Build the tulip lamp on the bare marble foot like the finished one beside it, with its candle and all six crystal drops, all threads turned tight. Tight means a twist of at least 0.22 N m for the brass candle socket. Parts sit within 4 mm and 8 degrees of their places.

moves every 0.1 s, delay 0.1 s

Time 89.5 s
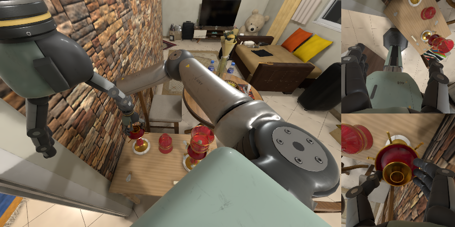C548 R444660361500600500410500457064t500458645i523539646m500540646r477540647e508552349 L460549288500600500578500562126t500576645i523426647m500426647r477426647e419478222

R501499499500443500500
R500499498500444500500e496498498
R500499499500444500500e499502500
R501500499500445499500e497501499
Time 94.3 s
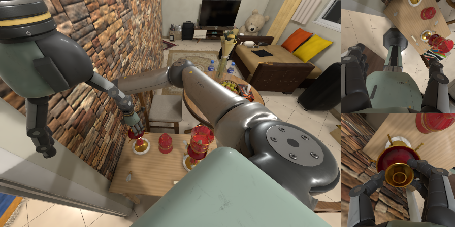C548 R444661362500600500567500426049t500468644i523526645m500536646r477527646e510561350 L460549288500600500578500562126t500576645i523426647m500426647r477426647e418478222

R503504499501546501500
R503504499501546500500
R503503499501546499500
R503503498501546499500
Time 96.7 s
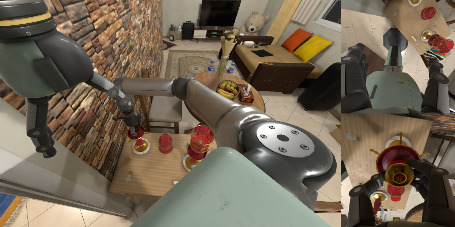C548 R445661360499600501488499599049t500468644i523526645m500536646r477527646e514575349 L460549288500600500578500562126t500576645i523426647m500426647r477426647e418478222

hold
R501500499500500500500t500521494i500491498m500483497r500491498
R502501498t500504500i500498500m500497500r500498500
R502502498499500499500t500499500i500501500m500501500r500501500
R502501499e494493500
R501500501t500499500e495492500
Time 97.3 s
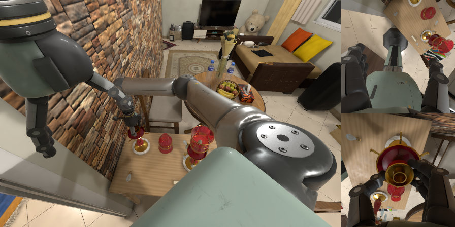C548 R445661360499600501488499599053t500467644i523528646m500537646r477529646e514575348 L460549288500600500578500562126t500576645i523426647m500426647r477426647e418478222

R500498502i500500499m500501500r500501500e495493500
R499498502500495500500t500497500i500504500m500503500r500504500e494489500
R499498501500480500500t500493500i500512501m500506500r500510500e492477502
R499498500500465500500t500493500i500510501m500504500e490467502
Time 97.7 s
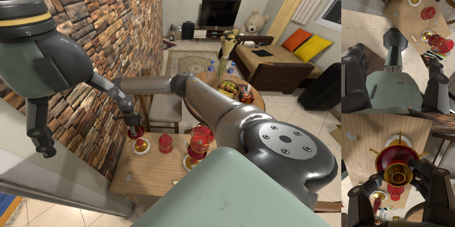C548 R445661361500600500485500599057t500464644i523529645m500538646r477530646e513571349 L460549288500600500578500562126t500576645i523426647m500426647r477426647e418478222

R500498500500454500500t500494500m500502500e492470500
R500498499499448500500t500498500m500499500
R501499498499446500500t500501500m500498500e493486499
R501500499500447500500
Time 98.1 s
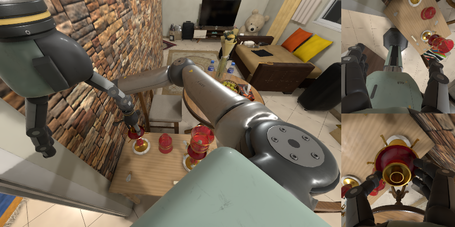C548 R444660361500600500429500570067t500457644i523539646m500542646r477539646e510559350 L460549288500600500578500562126t500576645i523426647m500426647r477426647e419478222

R500499499500446500500m500498500
R500499498499447500500
R499498499499447500500
R500499499500446500500
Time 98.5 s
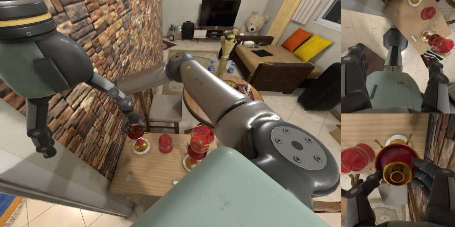C548 R445661361500600500400500498064t500459644i523539646m500540646r477539646e509554349 L460549288500600500578500562126t500576645i523426647m500426647r477426647e418478222

R500499499500445500500
R500500498500446499500
R500499499500446500500
R501499499499447500500e498499499
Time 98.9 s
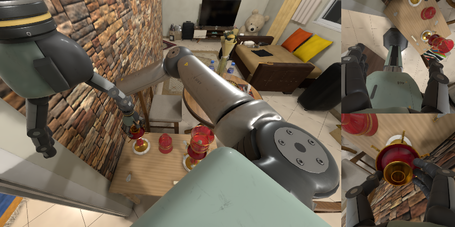C548 R444661361500600500433500425063t500459644i523539646m500540646r477539646e506550348 L460549288500600500578500562126t500576645i523426647m500426647r477426647e418478222

R501499499499447499500e497501499
R501500498500446499500e497501499
R500498499500446500500e498503499
R500499499500446500500
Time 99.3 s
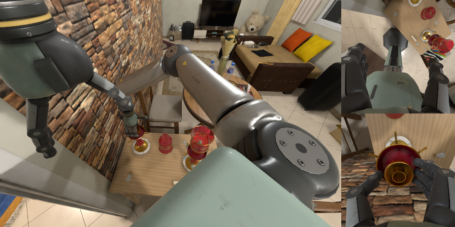C548 R445661361500600500507500400063t500459644i523539646m500540646r477539646e506549348 L460549288500600500578500562126t500576645i523426647m500426647r477426647e418478222

R501499499500447500500e500502500
R501499499499447500500e500504500
R501499498499447499500e499505500
R500498499500447500500e498502499
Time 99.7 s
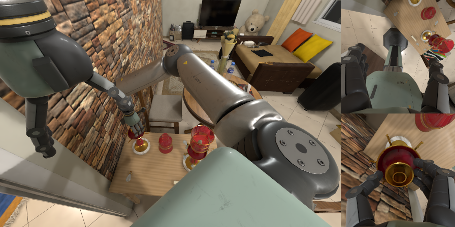C548 R445660361500600500577500436063t500459644i523539646m500540646r477539646e507548348 L460548288500600500578500562126t500576645i523426647m500426647r477426647e419477222

R500500499500445500500e496501498
R500499499500446500500e496500498
R501499499500447500500e498501499
R501500499500446500500e497503498
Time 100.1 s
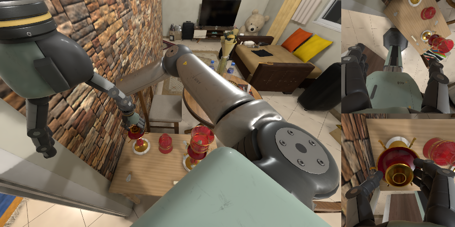C548 R444661361500600500599500511063t500459644i523539646m500540646r477539646e506549348 L460549288500600500578500562126t500576645i523426647m500426647r477426647e418478222

R500499499499446500500e498503499
R500499498499449499500
R501499499500455500500
R500499499500466500500
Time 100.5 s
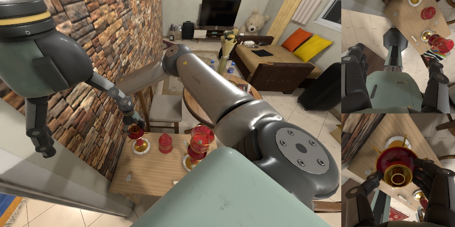C548 R445661361500600500561500579063t500459644i523539646m500540646r477539646e506548347 L460548288500600500578500562126t500576645i523426647m500426647r477426647e418478222

R500498499500483500500
hold
hold
Rt500501500i500499500m500499500r500499500
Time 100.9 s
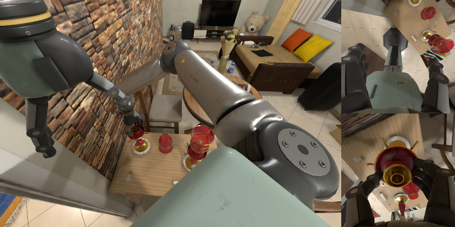C548 R445660361500600500534500594063t500459644i523539646m500540646r477539646e505545347 L460549288500600500578500562126t500576645i523426647m500426647r477426647e419478222

R501499498t500505500i500496500m500496500r500496500
R501499496t500508500i500492500m500492500r500492500
R501498495t500511500i500490500m500490500r500490500
R500498496t500502500i500499500m500499500r500500501
R500499497t500511498i500496500m500494499r500496500
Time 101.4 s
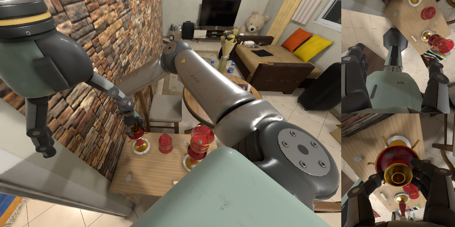C548 R445660360500600500534500594053t500465645i523532646m500535647r477532646e505545347 L460549288500600500578500562126t500576645i523426647m500426647r477426647e419478222

R501501497t500524493i500490498m500485497r500490498
R501502498500512500500t500532488i500484496m500479495r500484496
R500503499500527500500m500477495
R500504499500537500500t500533487i500484496m500472493r500483496
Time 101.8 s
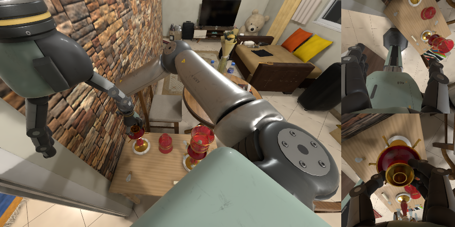C548 R445661360500600500541500591050t500469644i523528646m500536647r477529646e505546347 L460549288500600500578500562126t500576645i523426647m500426647r477426647e419478222

R501503500500543500500
R501503500500545500500t500532488
R501503500500546500500
R501504499501547500500
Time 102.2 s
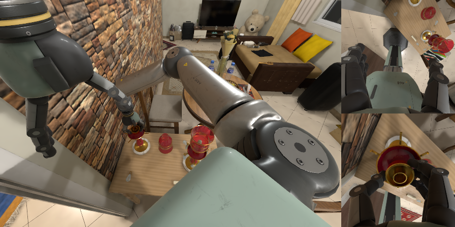C548 R444661361500600500585500553049t500469644i523527646m500536646r477528646e507551348 L460549288500600501578500562126t500576645i523426647m500426647r477426647e418478222

R501504499501546500500
R502503499500546501500
R502503499500546501500
R502503499500546500500
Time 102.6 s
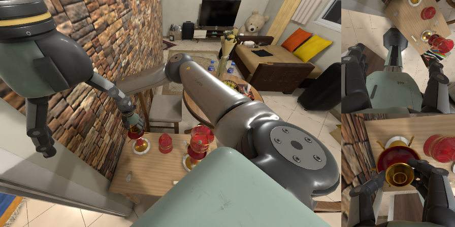C548 R444661361500600500599500486049t500469644i523527646m500536646r477528646e509556349 L460549288500600500578500562126t500576645i523426647m500426647r477426647e418478222

R502504499500546500500
R502504499500545500500
R502503499501546500500
R503503498501546500500
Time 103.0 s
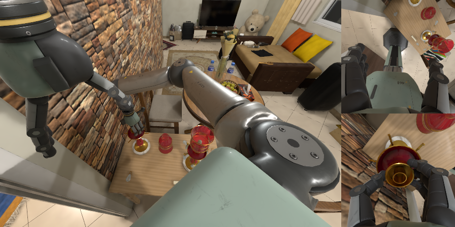C548 R444661362500600500568500427049t500469644i523527646m500536646r477527646e510561350 L460549288500600500578500562126t500576645i523426647m500426647r477426647e418478222

R503503498501546500500
R503504498500546500500
R503504498501546500500
R503503498501546499500
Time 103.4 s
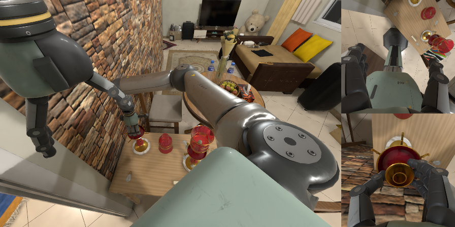C548 R445661362499600500507500400049t500469644i523527646m500536646r477527646e512566350 L460549288500600500578500562126t500576645i523426647m500426647r477426647e418478222

R503503498501546499500
R503504498501546500500
R503504497501546500500
R503503497500547499500
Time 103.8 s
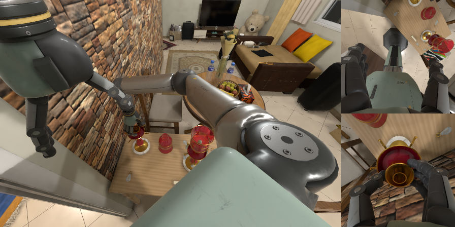C548 R445661362499600500443500418049t500469644i523527646m500536646r477527646e514570350 L460549288500600500578500562126t500576645i523426647m500426647r477426647e418478222

R502503497500546499500
R502504497501546499500
R502504497501546499500
R502504497500547499500
